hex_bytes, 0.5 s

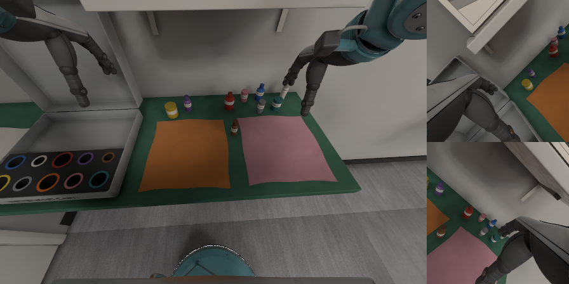R 200 211 296, 0 100 0, 0 0 100, 96, tips 15 -12 123, 21 106 124, 4 106 125. L -244 170 277, 0 100 0, 0 0 -100, 96, tips 15 12 123, 21 -106 124, 4 -106 125. Base. Camera 374, 0 81 59, 100 0 0

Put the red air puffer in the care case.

8008008008008008000008008008008008008008008008008008008008008008000008008008008008008008008008007EB928800
